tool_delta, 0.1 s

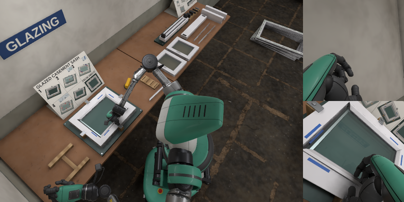R -188 1201 590, 21 96 -16, -77 26 58, 12, tips 17 28 106, 17 66 107, 6 44 74, -10 40 66, -21 39 59. L -366 871 144, -86 40 31, 50 73 46, 11, tips 17 -29 106, 18 -65 107, 6 -44 74, -10 -40 66, -21 -39 60. Base. Camera 1263, 4 84 54, 100 -5 0

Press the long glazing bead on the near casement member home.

R500499501500500500499i500497501m500500500r500500499l500500500 L500500500500500500500t500501500i501500500m500500500l499500500 B500500500
